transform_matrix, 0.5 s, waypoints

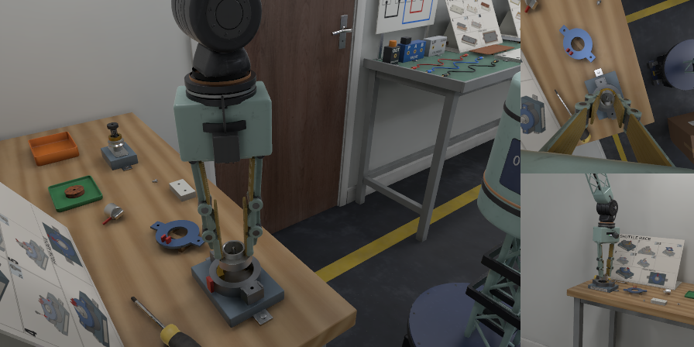R 817 -126 94, -1 -1 -100, -90 44 0, 35. Base. Camera 1042 317 487, -47 -74 -49, -84 54 -2
matrix: -0.440 -0.898 -0.010 0.817 -0.898 0.440 -0.013 -0.126 0.017 0.003 -1.000 0.094; gripper: 0.035
base: 0.000 0.000 0.000

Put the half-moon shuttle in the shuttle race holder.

matrix: -0.486 -0.874 -0.001 0.821 -0.874 0.486 0.001 -0.118 -0.001 0.001 -1.000 0.088; gripper: 0.026
